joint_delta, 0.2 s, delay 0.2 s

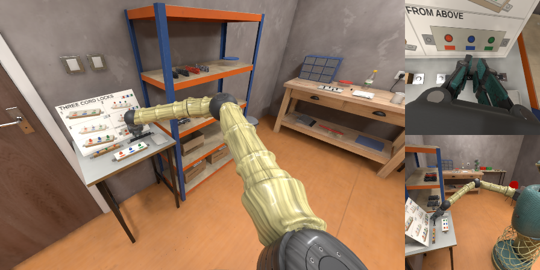R joints 99 32 67 76 -116 -53 68, 1045 -221 48, 63 -11 -77, -17 -98 0, 14. Torso joints 539. Camera 120 -55 606, 65 -50 -57, -61 -79 0

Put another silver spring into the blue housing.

R499499500499500501500486
